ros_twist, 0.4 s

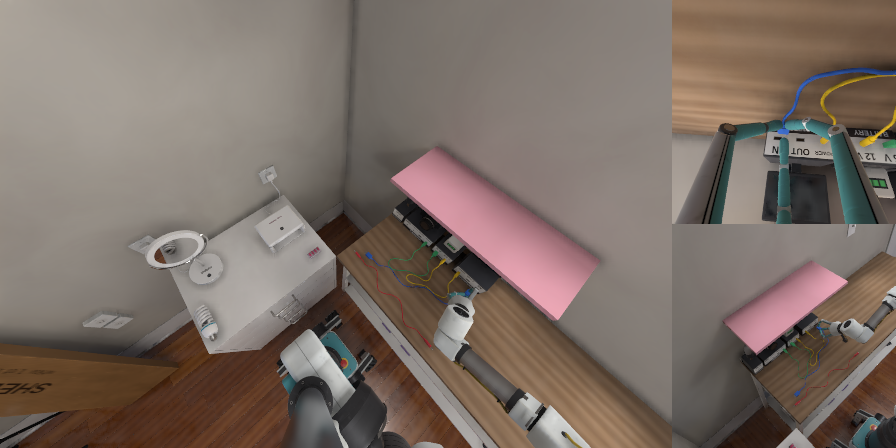R 644 -175 797, 69 -8 -72, 39 87 29, 15, tips 0 -9 199, 7 4 199, -21 12 200. Base. Camera 128 41 1759, 30 36 -88, 76 -65 -1

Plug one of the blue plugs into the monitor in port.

twist: {linear: {x: 0.000, y: 0.000, z: 0.000}, angular: {x: 0.00, y: 0.00, z: 0.00}}
gripper: {position: 0.000}
thumb: {thumb_x: 0.000, thumb_y: 0.000, thumb_z: 0.000}
index: {index_x: 0.000, index_y: 0.000, index_z: 0.000}
middle: {middle_x: 0.000, middle_y: 0.000, middle_z: 0.000}
cmd_vel: {linear: {x: 0.000, y: 0.000}, angular: {z: 0.000}}
